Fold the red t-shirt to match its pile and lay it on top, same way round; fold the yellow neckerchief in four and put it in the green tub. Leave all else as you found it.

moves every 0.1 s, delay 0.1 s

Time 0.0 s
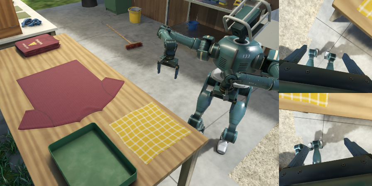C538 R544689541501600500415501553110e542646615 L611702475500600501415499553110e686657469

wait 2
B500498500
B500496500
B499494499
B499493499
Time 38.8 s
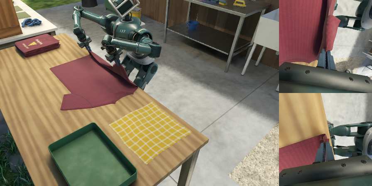C538 R391716678530593523573462557005e363648738 L461691577530593524573462557003e518651555

R496502497504500496500 L486507488503500496500
R496502497503500496500 L486508489503500496500e481497499
R496502497503500496500 L486510489503500496500e481494500
R496502497503500496500 L486511489504500496500e480493501
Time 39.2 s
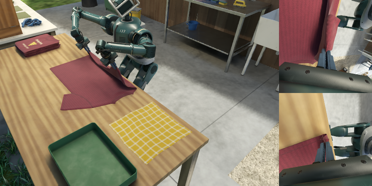C538 R389717677535589528570455556005e362649734 L454694572535589528570455556003e509649555

R496503497504500496500 L487512488504500496500e480497500
R496503497504500496500 L487513488503500496500
R496503497503500496500 L488515489503500496500
R497504498503500496500 L488516490503500496500
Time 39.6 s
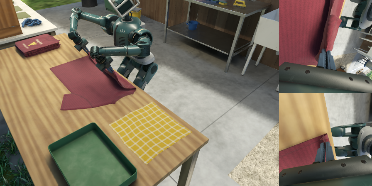C538 R387718676540585532567448553005e361650730 L449700567540585532567448553003e501650555

R497504498503500496500 L488516490503500496500
R497504497504500496500 L489516491503500496500
R497504498504500496500 L490516492503500495500
R498503498503500496500 L490516492503500495500
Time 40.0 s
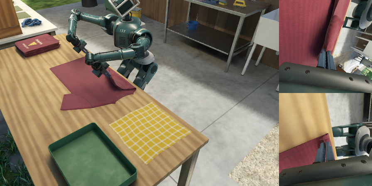C538 R386719674545581537564442551005e360652726 L444706563546581536564442550003e492654555

R498504498503500496500 L490516492503500496500
R497504498504500496500 L491517492503500496500
R498505499504500495500 L492518492504500496500
R498505499503500496500 L492518493504500496500e479510506
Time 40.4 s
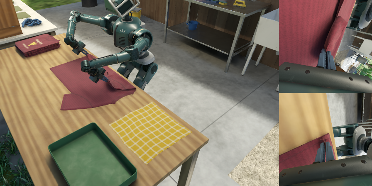C538 R385721674550576541560435547005e359655723 L440714560551576540560435547003e483659556

R498504499503500496500 L493517494503500496500e480508507
R498503498503500497500 L494515495502500497500e482508506
R499503499502500498500 L496512496502500498500e486506505
R500502499501500498500 L497508498e489504503
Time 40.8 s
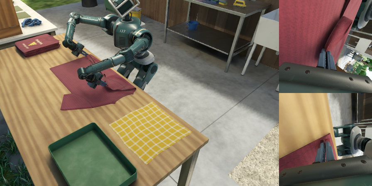C538 R384723673554572543556430545005e359657720 L437720558554572544556430545003e475662559

R500501500 L498504499500500499500e494500503
Le498501501
hold
hold
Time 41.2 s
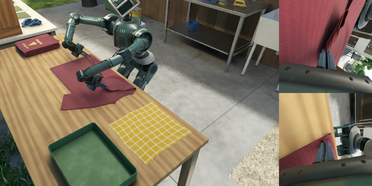C538 R384723673556571544555429544005e359657719 L436722557555571544555430544003e474663560

hold
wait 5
R500498500500500500508 L500498500501500500510
R500497500501500501521 L501497501501500500523
R501496500 L501496501e500493501
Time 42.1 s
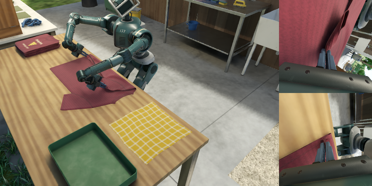C538 R384723673556571544555429544013e359657719 L436722557555571544555429544013e474663560

R501496500 L501496501
hold
hold
hold
